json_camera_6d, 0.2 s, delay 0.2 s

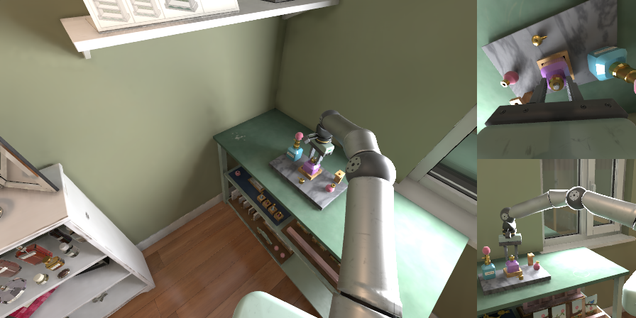R 358 1 939, 0 69 72, -39 -66 64, 38. Base. Camera 795, 0 -69 -72
{"arm": {"position": [0.358, 0.001, 0.939], "rotation": [-0.919, 0.283, -0.274, -0.394, -0.661, 0.638], "gripper": 0.038}, "base": [0.000, 0.000, 0.000]}

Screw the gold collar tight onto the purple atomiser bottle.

{"arm": {"position": [0.358, 0.001, 0.939], "rotation": [-0.909, 0.299, -0.289, -0.416, -0.654, 0.632], "gripper": 0.025}, "base": [0.000, 0.000, 0.000]}
